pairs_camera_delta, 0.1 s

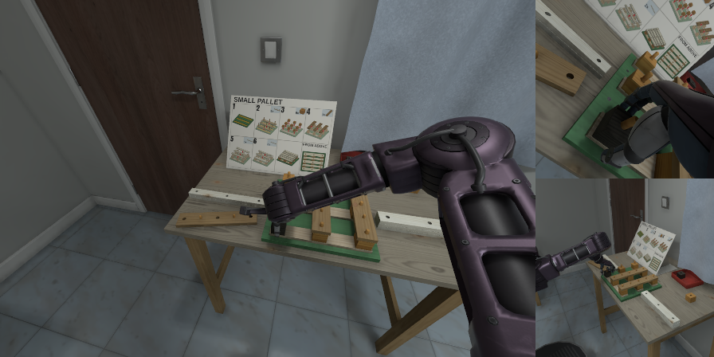R 33 127 572, 0 79 61, 21 -60 77, 57, tips 13 4 105, 20 74 106, 5 74 105, -8 34 56, -18 33 50. Base. Camera 488, 0 -79 -62

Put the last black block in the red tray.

position x=+0 y=+0 z=+0 rotation rx=+0.0 ry=+0.0 rz=+0.0 grip=-6 thumb thumb_x=+0 thumb_y=+4 thumb_z=+0 index index_x=+0 index_y=-4 index_z=+0 middle middle_x=+0 middle_y=-5 middle_z=+0 ring ring_x=+0 ring_y=+0 ring_z=+0 little little_x=+0 little_y=+0 little_z=+0 | base forward=+0 left=+0 turn_left=+0.0
